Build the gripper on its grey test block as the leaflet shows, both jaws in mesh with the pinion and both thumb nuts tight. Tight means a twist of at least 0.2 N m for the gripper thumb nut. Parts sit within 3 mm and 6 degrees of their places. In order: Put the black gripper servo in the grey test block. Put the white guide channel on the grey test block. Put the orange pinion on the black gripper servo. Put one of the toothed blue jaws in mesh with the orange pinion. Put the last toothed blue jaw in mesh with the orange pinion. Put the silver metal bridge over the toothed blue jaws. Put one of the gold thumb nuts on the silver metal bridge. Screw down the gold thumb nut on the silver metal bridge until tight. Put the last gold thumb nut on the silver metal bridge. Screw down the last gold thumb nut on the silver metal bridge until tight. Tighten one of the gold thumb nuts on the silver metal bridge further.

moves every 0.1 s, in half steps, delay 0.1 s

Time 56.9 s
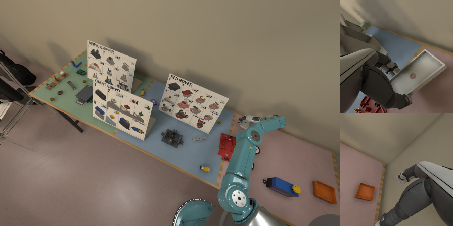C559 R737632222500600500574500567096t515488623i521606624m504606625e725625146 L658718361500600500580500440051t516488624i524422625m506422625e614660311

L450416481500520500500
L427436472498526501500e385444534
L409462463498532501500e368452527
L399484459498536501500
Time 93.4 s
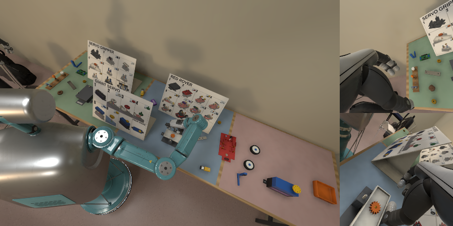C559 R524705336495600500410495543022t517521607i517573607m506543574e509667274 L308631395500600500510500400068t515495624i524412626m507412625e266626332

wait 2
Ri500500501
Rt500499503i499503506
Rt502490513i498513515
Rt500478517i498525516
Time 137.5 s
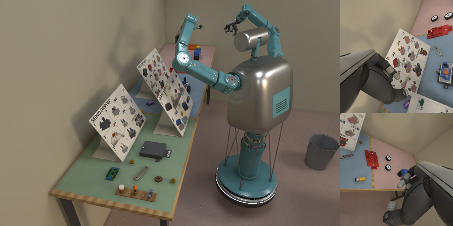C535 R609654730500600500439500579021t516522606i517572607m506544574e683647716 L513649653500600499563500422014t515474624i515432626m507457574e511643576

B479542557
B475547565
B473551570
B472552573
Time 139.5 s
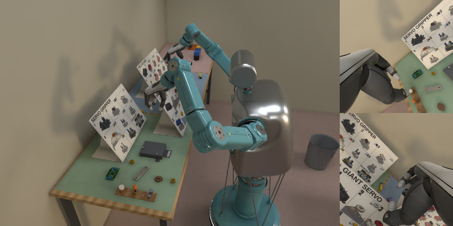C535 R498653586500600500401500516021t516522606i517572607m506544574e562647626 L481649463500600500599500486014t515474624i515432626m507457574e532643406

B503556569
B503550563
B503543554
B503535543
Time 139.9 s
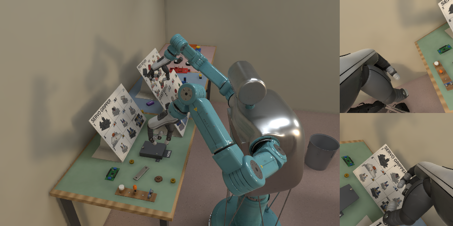C535 R479653528500600500400500492021t516522606i517572607m506544574e529647579 L490649405500600500600500509014t515474624i515432626m507457574e556643359

B502525531
B501513517
hold
hold
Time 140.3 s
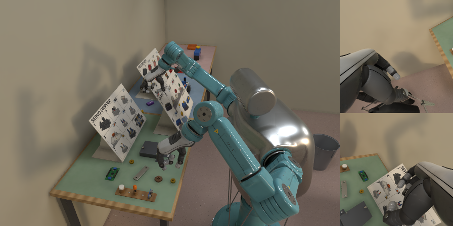C535 R476653507500600501401500485021t516522606i517572607m506544574e523647566 L497649385500600501598500517014t515474624i515432626m507457574e563643348

hold
hold
hold
hold
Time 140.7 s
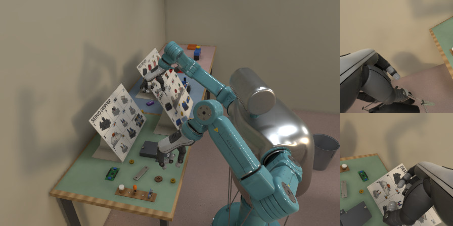C535 R476653509500600500401500485021t516522606i517572607m506544574e523647567 L497649387500600500599500517014t515474624i515432626m507457574e563643349

hold
R494528487500510500500
R491558476500518500500
R486582466500524500500
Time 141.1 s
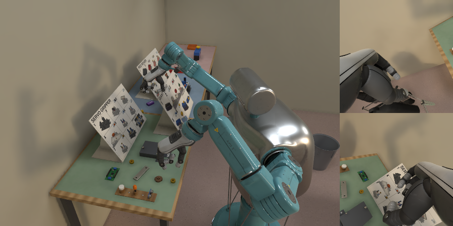C535 R475655508500600500401500487021t516522606i517572607m506544574e523648567 L497649387500600500598500517014t515474624i515432626m507457574e563643349

R485590463500528500500
R484594459500532500500
R484594459500532500500e472518468
R484594459500530500500
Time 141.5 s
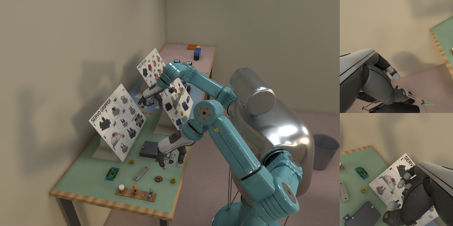C535 R472674500500600500400500508021t516522606i517572607m506544574e518653563 L497649386500600500598500517014t515474624i515432626m507457574e563643349

R485594461500530500500
R485596461500530500500
R485596461498530501500
R485596461499528502500
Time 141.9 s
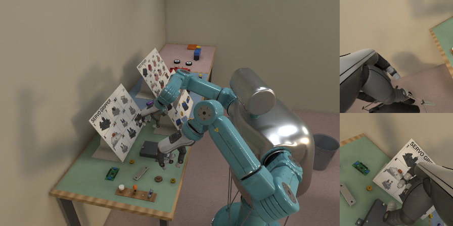C535 R469694491501600500405501530021t516522606i517572607m506544574e511659554 L497649386500600500598500517014t515474624i515432626m507457574e563643349

R483596463501526502500e475538447
R484596465500524500500e479536446
R483596467500520500500
R482594472500514500500
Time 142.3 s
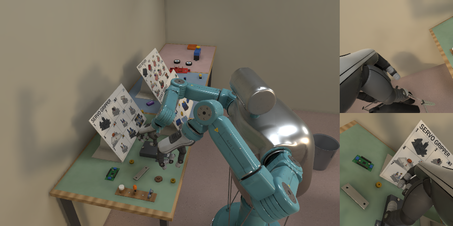C535 R466715483500600500412500548021t516522606i517572607m506544574e506667542 L497649386500600500598500517014t515474624i515432626m507457574e563643349

R483588478
R486572485
R489552489499500502500
R494528493
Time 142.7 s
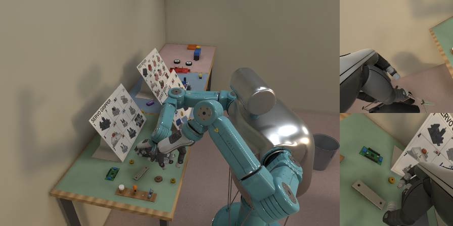C535 R462733478501600500416500554021t516522606i517572607m506544574e503677535 L497649386500600500598500517014t515474624i515432626m507457574e563643349

hold
R500500500500500500500
hold
R499504502
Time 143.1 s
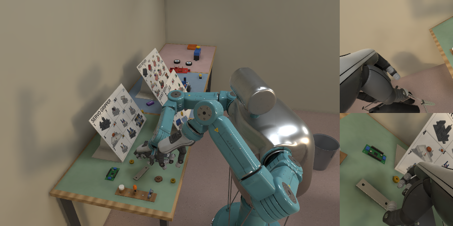C535 R461737478500600500416500554021t516522606i517572607m506544574e503680534 L497649387500600500599500517014t515474624i515432626m507457574e563643349

R495524505500502500500
R494546508e500518500
R492562508500502500500e501524498
R492564508e501530498
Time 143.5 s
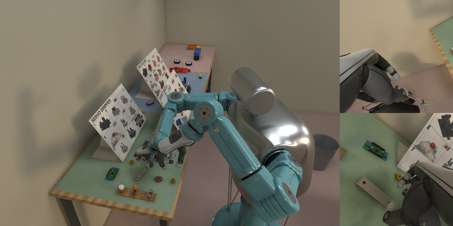C535 R460744479500600500416500555021t516522606i517572607m506544574e503682534 L497649386500600500598500517014t515474624i515432626m507457574e563643349

R495554505e501528498
R501542502e501522498
R500528500
R500518500
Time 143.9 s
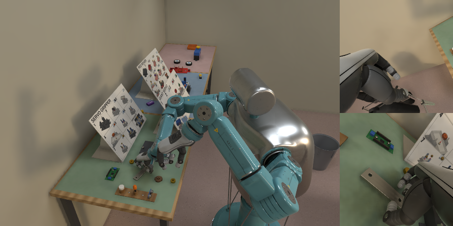C535 R460755480500600500417500555021t516522606i517572607m506544574e504688533 L497649386500600500598500517014t515474624i515432626m507457574e563643349

R500508500
hold
hold
Rt501505500i501496501
hold
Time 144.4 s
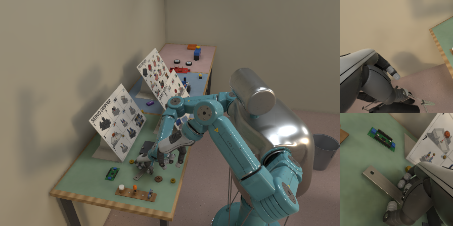C535 R460756480500600500417500555021t516522606i517572607m506544574e504689533 L497649387500600500599500517014t515474624i515432626m507457574e563643349

Ri501495501
Ri500495500
Rt500501500i500495500
Rt500501500i500495500
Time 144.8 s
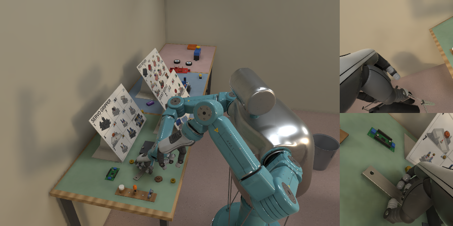C535 R459756480500600500417500555014t517527607i517567607m506544574e504689533 L497649386500600500598500517014t515474624i515432626m507457574e563643349

Rt500502500i500500501
Rt500502499i500497499
Rt500506497i501493497m500500497
R500504500t501509496i502489495
Rm500500497
Rt501511496i502489496m500500497
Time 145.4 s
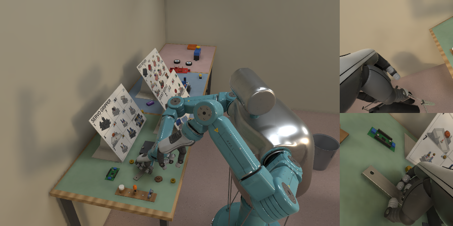C535 R460756480500600500417500555011t517528606i518565607m506544571e504689533 L497649386500600500598500517014t515474624i515432626m507457574e563643349

Rm500500497
Rm500500497
Ri502488495m500500497
hold
Rm500500497
hold
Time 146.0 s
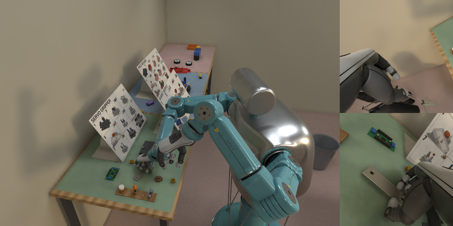C535 R460756480500600500417500555011t517528606i518565607m506544566e504689533 L497649386500600500598500517014t515474624i515432626m507457574e563643349

Rm500500497
R500498500
R500492500
R500484500
R500480500
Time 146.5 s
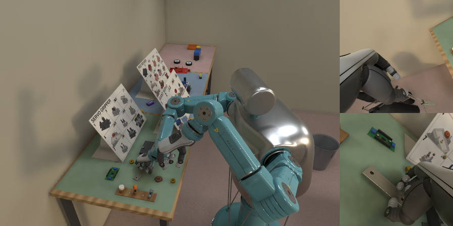C535 R460755480500600500417500555011t517528607i518565608m506544563e504688533 L497649386500600500598500517014t515474624i515432626m507457574e563643349

R500476500
R498470501
R502454508500498500500
R509436518500492500500e503460532
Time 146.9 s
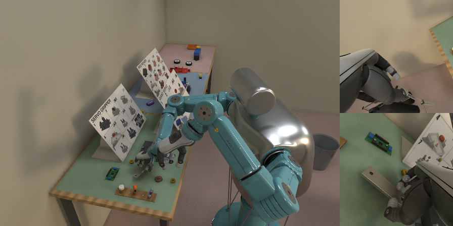C535 R459750480500600500417500555011t517528607i518565608m506544563e504686534 L497649386500600500598500517014t515474624i515432626m507457574e563643349

R518422534500484500500e510450557
R527420551500474500500e519448582
R532422564499468498500e531456597
R536426571501464498500e544464604
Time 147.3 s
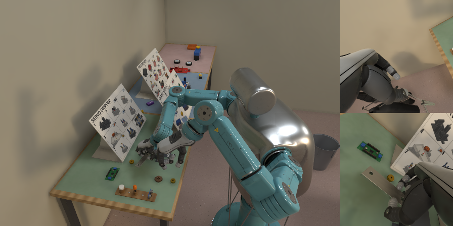C535 R463735487499600500411499545011t517528607i518565608m506544563e506677545 L497649386500600500598500517014t515474624i515432626m507457574e563643349

R539428572500464500500e554470605
R541432572499464498500e563476601
R537434573499462498500e575478595
R538434575500462500500
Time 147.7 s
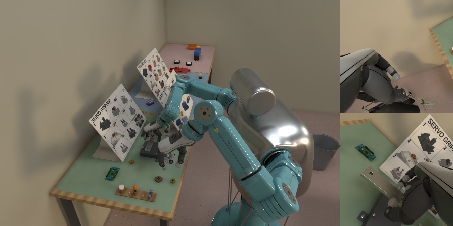C535 R471720502500600500402500520011t518528607i518565608m506544563e517670568 L497649386500600500599500517014t515474624i515432626m507457574e563643349

R539434574500464500500
R539434574501464498500
R539434572501462498500
R539432572499462498500
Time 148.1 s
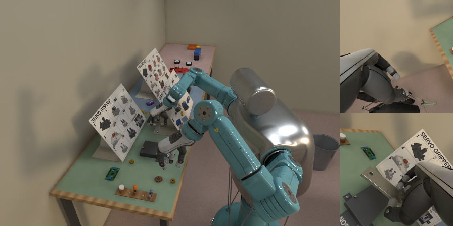C535 R479705518500600500400500493011t518528607i518565608m506544563e535668586 L497649386500600500599500517014t515474624i515432626m507457574e563643349

R538432575499464498500
R538434575499464498500
R537434573500462500500
R537432573500462500500
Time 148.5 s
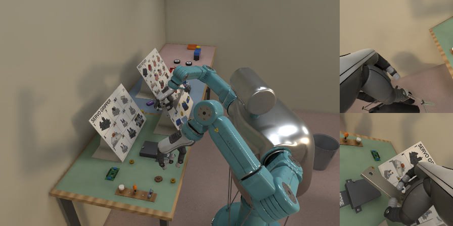C535 R488689535500600500407500462011t518528607i518565608m506544563e555671596 L497649386500600500599500517014t515474624i515432626m507457574e563643349

R538432575501464498500
R538434575501464498500
R536438569499464498500
R532444562499468498500
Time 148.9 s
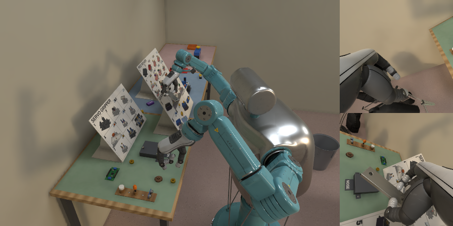C535 R496675551499600500421499439011t518528607i518565608m506544563e561672598 L497649386500600500598500517014t515474624i515432626m507457574e563643349

R523460544501478498500
R509480518501490498500
hold
R498500501
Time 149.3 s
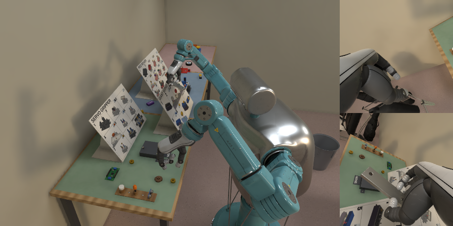C535 R500669558499600500430499429011t518528607i518565608m506544563e560671598 L497649387500600500598500517014t515474624i515432626m507457574e563643349

hold
B500497499
B498490496
B497479492
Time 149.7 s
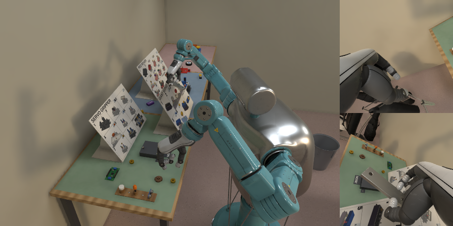C535 R500668559500600500430500429011t518528607i518565608m506544563e560671600 L497649387500600500599500517014t515474624i515432626m507457574e562643351

B495468488
B493459485
B492451482
B491444479
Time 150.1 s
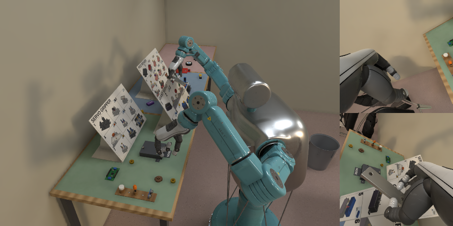C535 R503669576500600500427500431011t518528607i518565608m506544563e564671613 L494649404500600500599500514014t515474624i515432626m507457574e559643364

B490439477
B489437476
B489436476
B489436476
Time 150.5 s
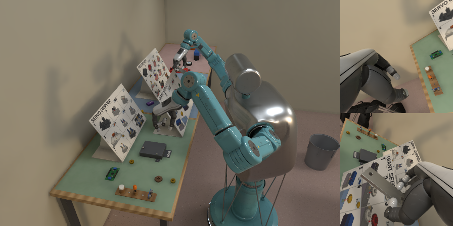C535 R511669610500600500423500436011t518528607i518565608m506544563e574671643 L490649439500600500600500507014t515474624i515432626m507457574e552643395

B490438477
B491443478
B491449481
B493457484
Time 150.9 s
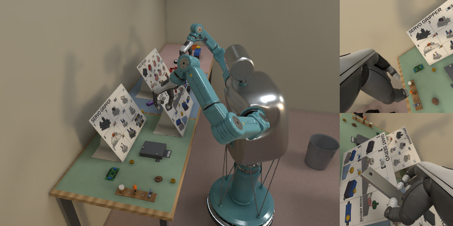C535 R522669645500600500418500442011t518528607i518565608m506544563e587671673 L488649476500600500600500500014t515474624i515432626m507457574e547643427

B494466487
B496476490
B498486495
hold
